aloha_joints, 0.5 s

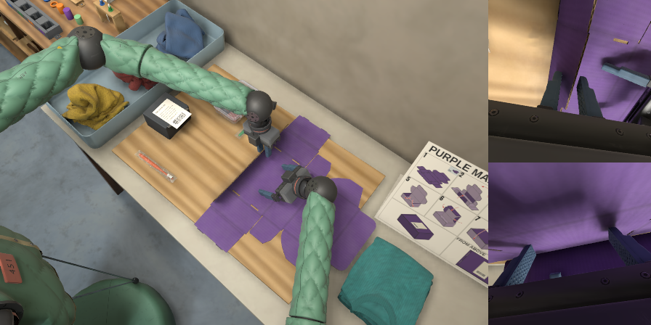R joints 43 41 -51 88 101 -69 112, 799 -157 30, -7 76 -65, -100 -9 0, 110. L joints 80 20 -95 83 85 -71 -111, 836 -74 73, 1 -17 -99, 9 -98 17, 24. Torso joints 699. Base. Camera 376 -477 1108, 32 35 -88, 72 -69 -1
[1.391, 0.346, -1.659, 1.452, 1.479, -1.242, -1.936, 0.22, 0.753, 0.712, -0.897, 1.542, 1.762, -1.208, 1.953, 1.00, 0.699, 0.000, 0.000, 0.000]

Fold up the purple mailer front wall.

[1.421, 0.310, -1.728, 1.394, 1.460, -1.338, -1.940, 0.22, 0.750, 0.709, -0.913, 1.540, 1.736, -1.202, 1.958, 1.00, 0.698, 0.000, 0.000, 0.000]
